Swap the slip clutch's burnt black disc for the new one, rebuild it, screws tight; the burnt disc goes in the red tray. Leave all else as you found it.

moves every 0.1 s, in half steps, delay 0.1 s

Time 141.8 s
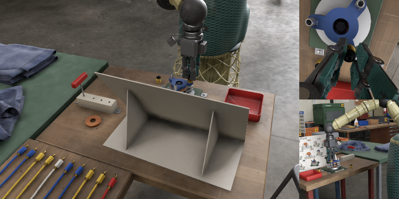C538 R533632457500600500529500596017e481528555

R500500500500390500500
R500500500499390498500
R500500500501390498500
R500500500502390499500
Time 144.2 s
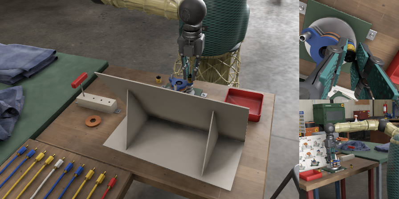C538 R532632457500600499600500495017e447579541

R500500500500410500500
R500500500501448502500
hold
hold
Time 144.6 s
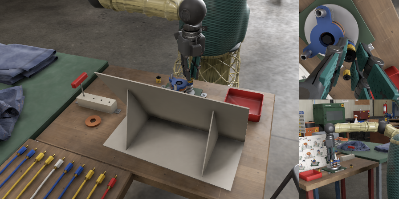C538 R532632457500600499596500527017e447582541

hold
hold
R500500500500500500510
R500500500500500500509
hold
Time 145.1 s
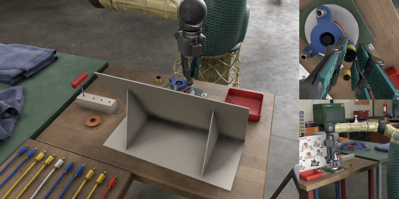C538 R532632457500600499596500527026e447582541

hold
R502502499
R502512499
R501518502
R501512502
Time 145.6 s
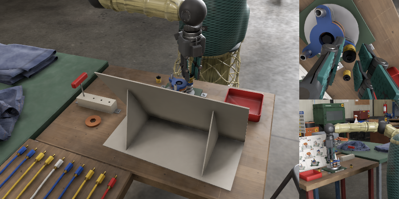C538 R532634457500600499596500527026e446583540

hold
R502498499500500500474
hold
R500500500
